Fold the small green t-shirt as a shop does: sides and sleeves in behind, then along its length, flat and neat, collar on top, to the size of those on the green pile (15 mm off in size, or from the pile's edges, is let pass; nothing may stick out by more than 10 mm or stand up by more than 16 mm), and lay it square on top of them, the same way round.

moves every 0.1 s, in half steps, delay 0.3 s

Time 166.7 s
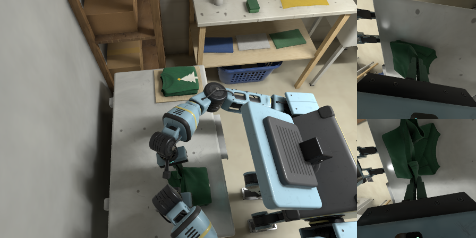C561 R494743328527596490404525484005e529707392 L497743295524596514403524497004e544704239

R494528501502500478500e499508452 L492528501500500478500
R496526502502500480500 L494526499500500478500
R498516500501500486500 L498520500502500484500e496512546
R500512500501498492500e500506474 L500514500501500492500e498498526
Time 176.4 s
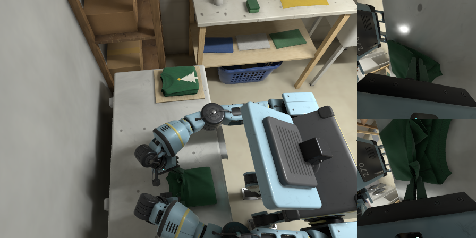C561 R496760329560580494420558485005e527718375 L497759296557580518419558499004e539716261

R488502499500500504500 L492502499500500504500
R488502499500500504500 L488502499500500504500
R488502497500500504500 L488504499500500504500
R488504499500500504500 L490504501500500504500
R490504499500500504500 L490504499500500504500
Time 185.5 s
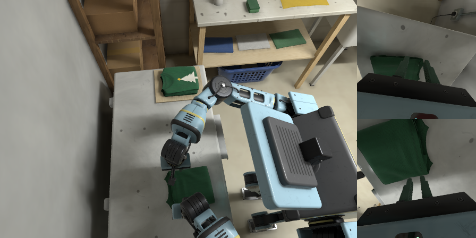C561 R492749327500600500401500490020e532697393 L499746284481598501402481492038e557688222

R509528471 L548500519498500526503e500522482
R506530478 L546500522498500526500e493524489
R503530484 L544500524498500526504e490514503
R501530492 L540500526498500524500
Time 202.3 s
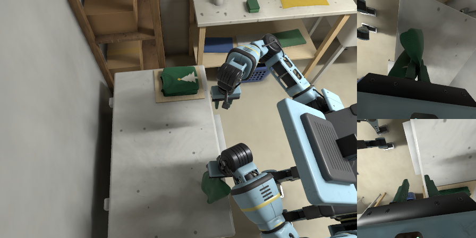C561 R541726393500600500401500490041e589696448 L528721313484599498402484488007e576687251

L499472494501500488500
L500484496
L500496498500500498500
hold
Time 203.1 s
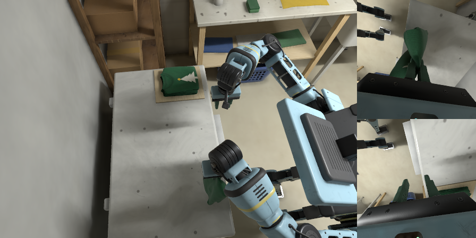C561 R541726393500600500401500490041e589696448 L527711311500600500401500488007e577685259

R498500502
hold
hold
hold
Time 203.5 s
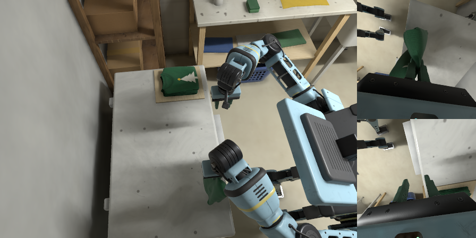C561 R541726393500600500401500490041e589696448 L527711311500600500401500488007e577685259

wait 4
L500500500500478498500
L500500500500456498500
L500500500500446500500e504490500
L500500500500438500500
L500500500500432500500
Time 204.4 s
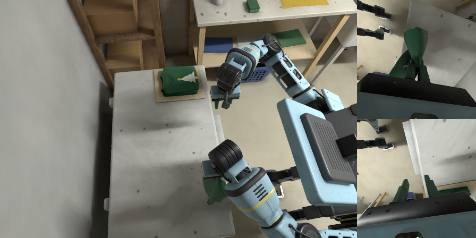C561 R540726393500600500401500490041e589696448 L527711311500600500402500481007e577685259

L500500500500428500500
L500498500500424500500e508488501
L500498500500420500500
L502500500500414500500
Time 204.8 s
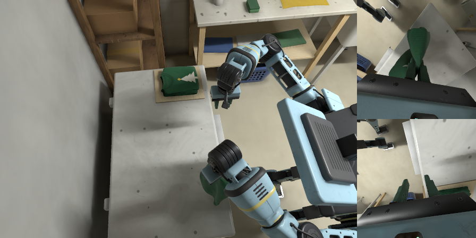C561 R540726393500600500401500490041e589696448 L527711311500600500421500438007e578684259

L500500500500412500500
L500500500500410500500e508488503
L500500500500410500500
L500500500500410500500
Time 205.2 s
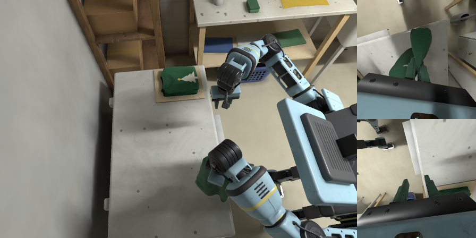C561 R540726393500600500401500490041e589696448 L527711311500600500471500404007e579682259

L500500500502412500500e506486503
L500500500502416500500
L500500500500418500500
L500500500500420500500
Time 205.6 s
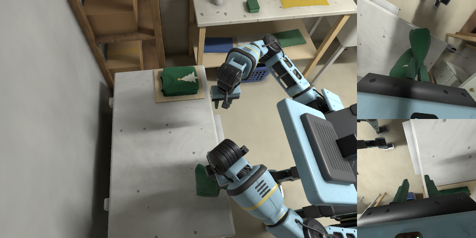C561 R540726393500600500401500490041e589696448 L527711311500600500539500408007e580680260

L500500500500424500500e510486505
L500500500500430500500
L500498500500436500500
L500500500500442500500
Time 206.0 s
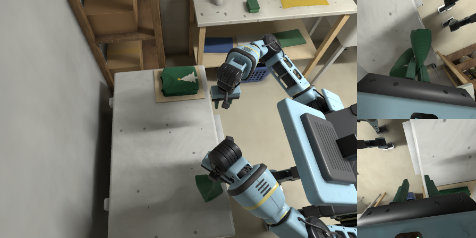C561 R540726393500600500401500490041e589696448 L527711311500600500586500449007e581678260

L500500500500450502500
L498502498501470510500
L496502496500490520500
L494502495498500526500e511488467
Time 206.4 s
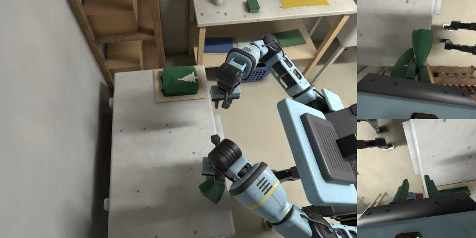C561 R540726393500600500401500490041e589696448 L527711311500600500600500497007e583676261

L492502497497502528500e507496465
L490502499497500530500e506500462
L492502497497500534500e506498462
L492504497497500534500e506502462
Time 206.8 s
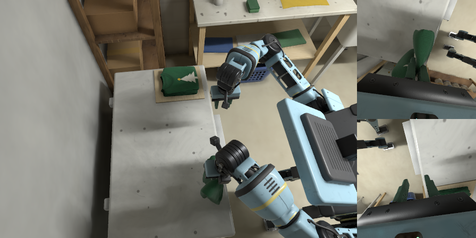C561 R540726393500600500401500490041e589696448 L526711310487599499599513510007e585673256

L490502497497500534500e503506466
L490504497497500536500e497514468
L490504497497500536500e493522465
L490504495497500536500e489526471
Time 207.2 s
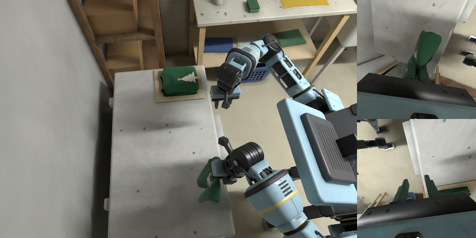C561 R540726393500600499401500490041e589696448 L524712309463593496592537509007e586673248

L490504497497502534500e474548475
L494504501497502530500e447594483
L492502497498500526500e445608491
L491500493500498524500e466576495
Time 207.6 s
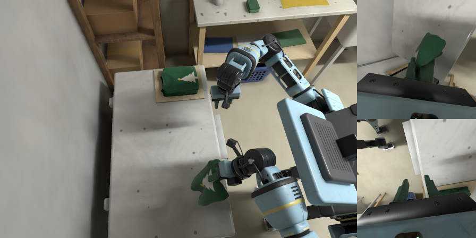C561 R540726393500600499401500490041e589696448 L522713308439579494579561508007e585677241

L492502495498498526500e478558496
L492502497497500528500e482554498
L492502497498500526500e486548499
L494502497498500524500e490540499
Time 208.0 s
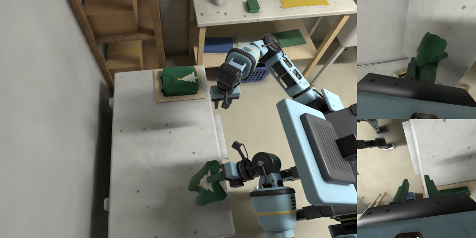C561 R540726393500600500401500490041e589696448 L520714308423563493563578507007e574699238

L498502500499500516500
hold
hold
hold
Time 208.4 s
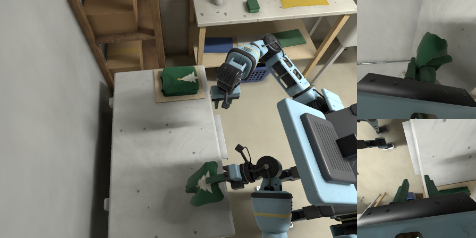C561 R540726393501600500401500490041e589696448 L519714307413549492549587505007e572707237

hold
hold
hold
hold
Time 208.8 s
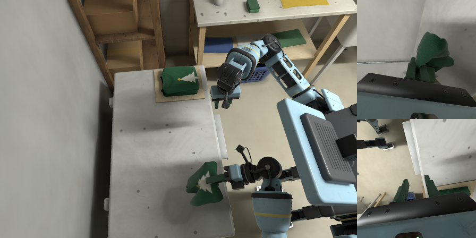C561 R540726393500600500401500490041e589696448 L519715307412547492547588505007e572707237

hold
hold
hold
hold
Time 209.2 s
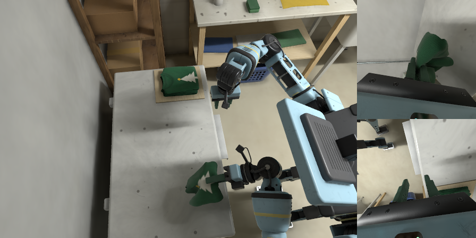C561 R540726393500600500401500490041e589696448 L519715307412547491547588505007e572707237

hold
hold
hold
hold
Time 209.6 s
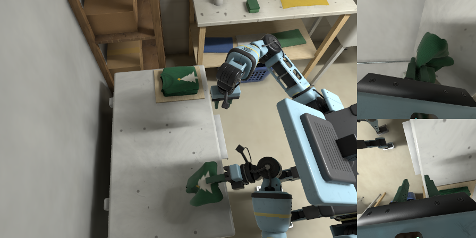C561 R540726393500600500401500490041e589696448 L519715307412547491547588505007e572707237

hold
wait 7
L498500498501500488500
L496502496502500474500
L496502496503500470500
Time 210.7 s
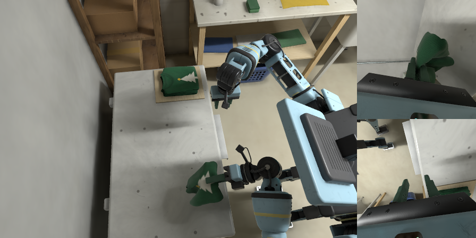C561 R540726393500600500401500490041e589696448 L519715307412547491547588505007e572707237

L498502496503500468500
L499502494503500466500
L497502494503500464500
L496502496503500464500
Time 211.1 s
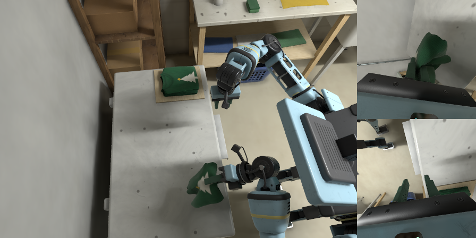C561 R540726393500600500401500490041e589696448 L518715306425565493565576507007e572707239

L498502496503500464500e502474516
L499502494502500462500e509460513
L499502494504500462500e508456519
L499502494504500462500e508464521
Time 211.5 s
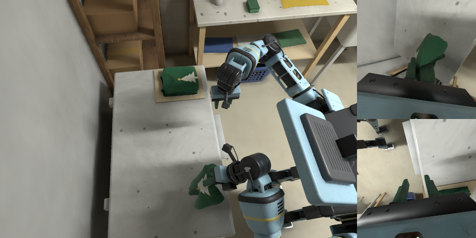C561 R540726393500600500401500490041e589696448 L518716305443582495581557508007e571706242

L497502494504500462500e507464529
L497504494503500464500e503472536
L497502494503500464500e502480542
L496502496503500466500e501482550
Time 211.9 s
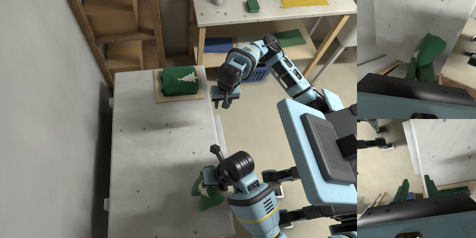C561 R540726393500600500401500490041e589696448 L518716304469595497595531509007e573697246

L498502496503500468500
L499502494501500472500
L498506496500500474500e506492567
L498502498502500482500
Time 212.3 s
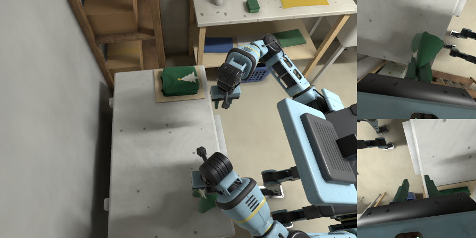C561 R540726393500600500401500490041e589696448 L517716303496600500599504510007e573692256

Le508488525
L500498498
hold
hold
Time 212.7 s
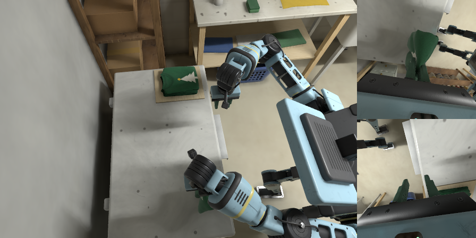C561 R540726393501600500401500490041e589696448 L517717302512599502599488509007e574691269

hold
hold
hold
hold
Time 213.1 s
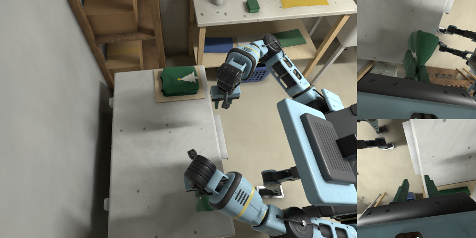C561 R540726393500600500401500490041e589696448 L517717302512599501599488510007e575690269

hold
hold
hold
hold
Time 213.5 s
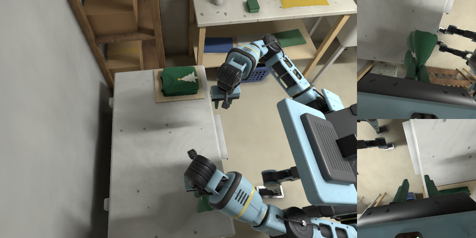C561 R540726393500600500401500490041e589696448 L517717302512599501599488510007e575690269

hold
hold
hold
hold
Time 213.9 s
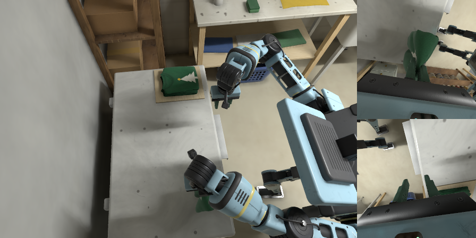C561 R540726393500600500401500490041e589696448 L517717302512599501599488510007e575690269

hold
hold
hold
hold
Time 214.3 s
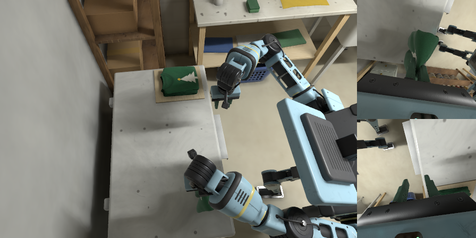C561 R540726393500600500401500490041e589696448 L517717302512599501599488510007e575690269

hold
hold
hold
hold
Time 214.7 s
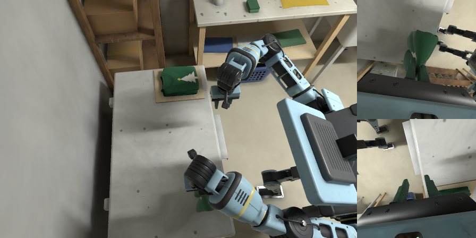C561 R540726393500600500401500490041e589696448 L517717302512599501599488510007e575690269

hold
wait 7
L494500497499500506500
L490500495499500514500
L489500493498500518500
